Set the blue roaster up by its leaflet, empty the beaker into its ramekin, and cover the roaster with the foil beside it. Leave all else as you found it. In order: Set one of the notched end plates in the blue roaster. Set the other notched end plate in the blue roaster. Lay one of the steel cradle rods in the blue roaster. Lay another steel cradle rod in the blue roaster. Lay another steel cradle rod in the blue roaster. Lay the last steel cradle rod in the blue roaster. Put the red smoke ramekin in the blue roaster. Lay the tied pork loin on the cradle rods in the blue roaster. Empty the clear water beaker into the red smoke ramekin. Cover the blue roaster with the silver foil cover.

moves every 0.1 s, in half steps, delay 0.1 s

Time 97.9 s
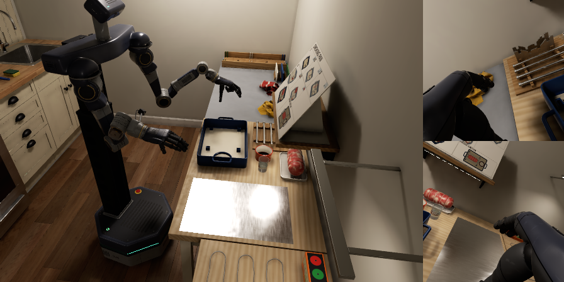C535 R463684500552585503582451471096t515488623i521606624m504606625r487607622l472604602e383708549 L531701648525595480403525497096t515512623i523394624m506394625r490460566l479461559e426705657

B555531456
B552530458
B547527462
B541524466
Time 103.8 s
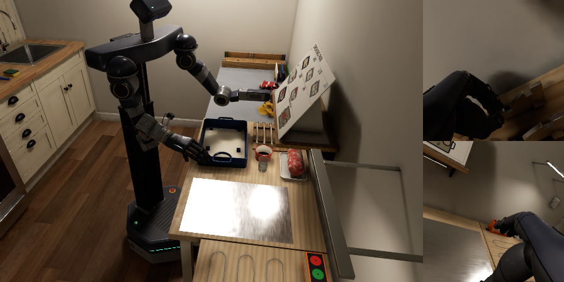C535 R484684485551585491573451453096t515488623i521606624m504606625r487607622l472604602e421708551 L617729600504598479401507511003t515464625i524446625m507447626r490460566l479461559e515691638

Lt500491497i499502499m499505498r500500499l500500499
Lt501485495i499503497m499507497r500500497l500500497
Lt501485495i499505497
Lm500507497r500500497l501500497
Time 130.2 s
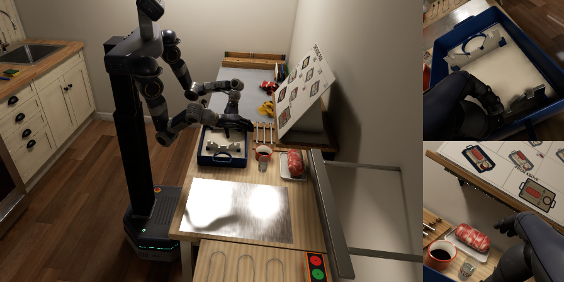C535 R530684535549585517587451495096t515488623i521606624m504606625r487607622l472604602e443708561 L519727619479597506507495600000t515463624i524448625m507447624r490456555l478458550e470701673

L499494502500498506500
hold
L500498500500498500500
hold
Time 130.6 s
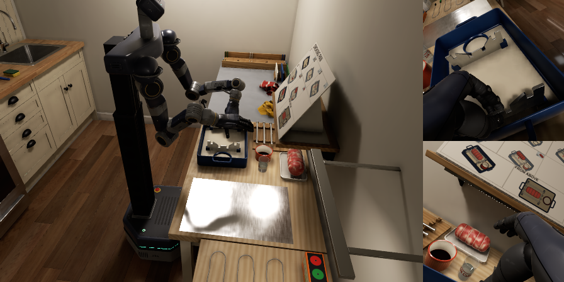C535 R530684535549585517587451495096t515488623i521606624m504606625r487607622l472604602e443708561 L519727619475597506506495600000t515463624i524448625m506447624r490456555l478458550e472701673

L497498501
hold
hold
L497500501
L497502501501500503500
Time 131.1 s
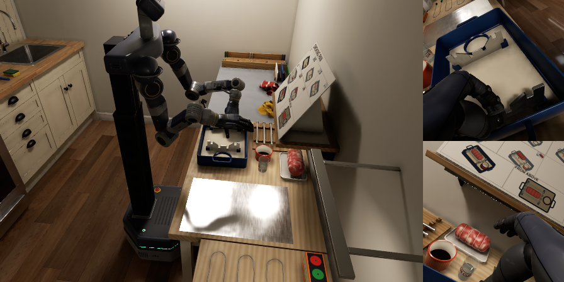C535 R530684535549585517587451495096t515488623i521606624m504606625r487607622l472604602e443708561 L519726619475597506505495600000t515463624i524448625m506447625r490456555l478458550e471701673

L499504502500500504500
L500504500
L499504502499500502500
L499504502
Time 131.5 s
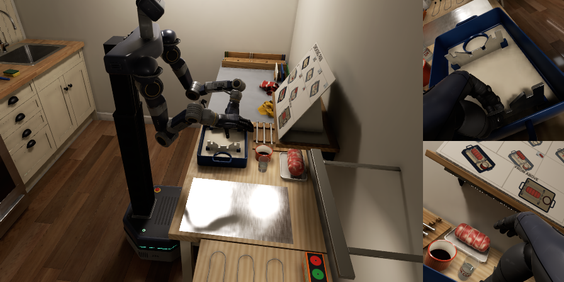C535 R530684534549585517587451495096t515488623i521606624m504606625r487607622l472604602e443708561 L519727619473596506505495600000t515463624i524448625m506447625r490456555l478458550e472700673

Lt502487495i498506497m499507496
hold
hold
L497506501506500500500
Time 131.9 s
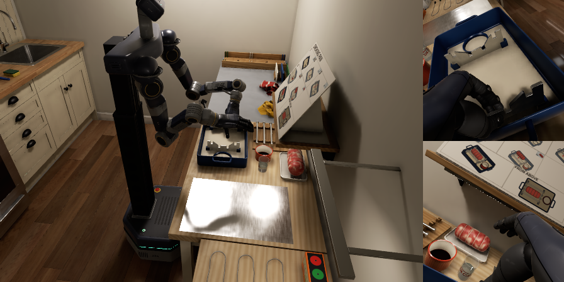C535 R530684534549585517587451495096t515488623i521606624m504606625r487607622l472604602e443708561 L519728619473596506505495600000t515463624i523448625m506447624r490456555l478458550e472700673

L499512502513500499500
L497512501516500497500
L497512501518500496500
L498512499518500498500
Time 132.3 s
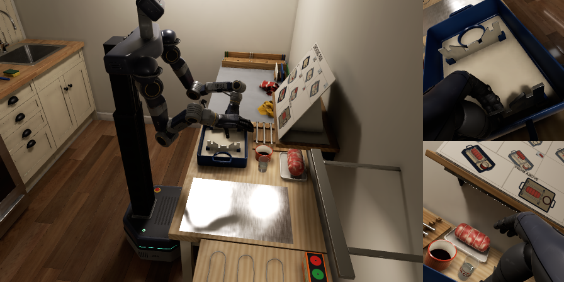C535 R530684534549585517587451495096t515488623i521606624m504606625r487607622l472604602e443708561 L519730619474595516505485599000t515463624i523448624m506447624r490456555l478458550e474700673

L498508499513500499500t501490497i499505498m500506497e514492503
L499504497507500498500t500496499i500501499m500502499
L497500497t500501500i500499500m500499500
Lt500501499i500497500m500497500
